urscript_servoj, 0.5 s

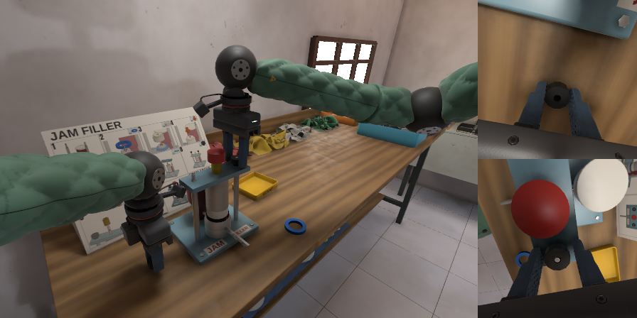R joints 47 26 -59 102 -126 104 148, 728 -39 200, 0 0 -100, 100 5 0, 39. L joints 61 41 -94 95 65 -70 -31, 726 190 27, 0 0 -100, -100 0 0, 29. Torso joints 888. Base. Camera 330 309 443, 68 -61 -42, -66 -75 2
servoj([0.8272, 0.4566, -1.0325, 1.7816, -2.2076, 1.8170, 2.5821]) # right
rq_move(165) # right
servoj([1.0730, 0.7144, -1.6420, 1.6542, 1.1341, -1.2189, -0.5383]) # left
rq_move(189) # left
set_torso([0.888])
set_base([0.000, 0.000, 0.0000])

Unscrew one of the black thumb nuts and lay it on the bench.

servoj([0.8277, 0.4566, -1.0325, 1.7819, -2.2068, 1.8179, 2.5793]) # right
servoj([1.0634, 0.7088, -1.6434, 1.6418, 1.1273, -1.2096, -0.5399]) # left
rq_move(255) # left
set_base([0.000, 0.000, -0.0003])
